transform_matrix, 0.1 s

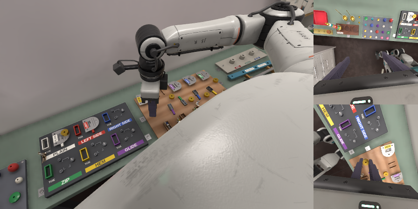R 372 -255 65, 0 0 -100, 70 -72 0, 23. L 357 421 304, 0 0 -100, 0 -100 0, 128. Base. Head -42 52. Camera 126 -50 508, 46 -41 -79, -67 -74 0
right matrix: 0.717 0.697 -0.005 0.372 0.697 -0.717 -0.004 -0.255 -0.006 0.000 -1.000 0.065; gripper: 0.023
left matrix: 1.000 0.002 0.001 0.357 0.002 -1.000 0.000 0.421 0.001 0.000 -1.000 0.304; gripper: 0.128
base: 0.000 0.000 0.000
head: -0.735 0.909

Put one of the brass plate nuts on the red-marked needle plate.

right matrix: 0.359 0.933 -0.001 0.390 0.933 -0.359 0.000 -0.232 -0.001 -0.001 -1.000 0.065; gripper: 0.019
